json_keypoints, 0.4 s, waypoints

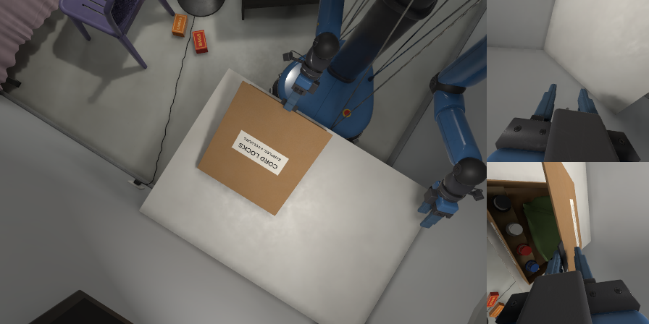R 409 -159 284, 76 -1 -65, 65 -1 76, 26. L 513 380 348, 60 19 -78, -75 -22 -63, 44. Base. Camera 704 -166 1445, -4 -2 -100, -51 86 0
{"right": {"points": [317.9, -157.9, 362.4, 393.5, -158.9, 266.4, 423.6, -159.3, 301.2]}, "left": {"points": [440.8, 357.8, 441.4, 489.2, 373.5, 328.2, 536.7, 387.2, 368.3]}, "base": [0.0, 0.0, 0.000]}

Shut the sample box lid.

{"right": {"points": [284.2, -157.3, 292.7, 361.7, -158.3, 198.3, 391.1, -158.7, 233.6]}, "left": {"points": [441.2, 357.9, 441.3, 489.5, 373.6, 328.0, 537.0, 387.2, 368.1]}}
